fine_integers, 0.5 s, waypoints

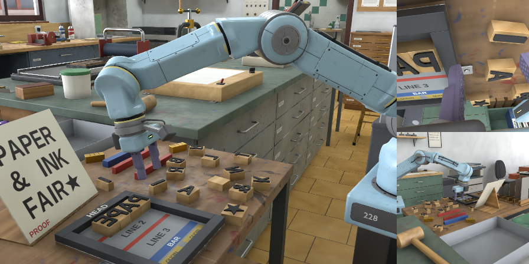R 544 -418 67, -6 21 -98, -96 -29 0, 53. Base. Camera 1044 132 388, -74 -60 -30, -63 78 0
54379,-41841,6677,-24045,17839,2645,5308,0,0,0

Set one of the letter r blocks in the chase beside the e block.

45370,-45986,6702,-11742,25311,2267,5307,-9,0,1
